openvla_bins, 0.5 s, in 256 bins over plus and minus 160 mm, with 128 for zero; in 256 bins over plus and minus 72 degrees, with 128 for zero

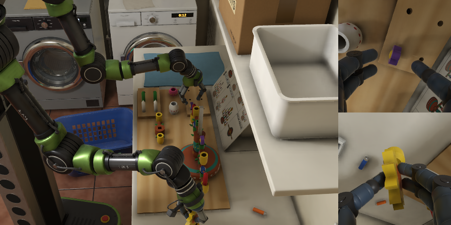R 75 322 1243, 12 67 73, -71 -46 54, 11, tips 0 -15 145, 12 12 147, -12 15 146. L 103 -61 1812, 0 75 66, 95 -20 22, 44, tips 0 31 145, 12 -30 147, -12 -31 147. Base. Camera 1233, 0 -75 -66

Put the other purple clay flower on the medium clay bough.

128 128 128 128 128 128 0 128 128 128 128 128 128 128 128 128 129 130 127 128 128 128 90 128 128 128 128 128 128 128 128 128 128 128 128
